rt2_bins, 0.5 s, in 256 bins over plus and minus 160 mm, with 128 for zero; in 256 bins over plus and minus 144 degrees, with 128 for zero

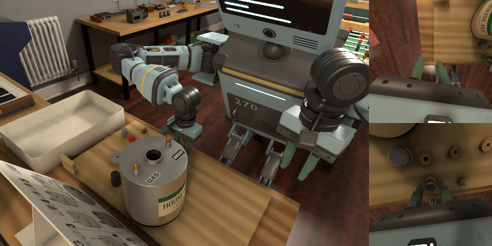R 374 -161 848, 1 0 -100, 1 -100 0, 38. L 476 184 1076, 0 0 -100, -27 -96 -1, 30. Base. Camera 889 169 1432, -67 -43 -61, -57 82 5

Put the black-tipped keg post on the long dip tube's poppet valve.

0 128 128 127 128 128 128 249 128 128 128 128 128 128 186 128 128 128
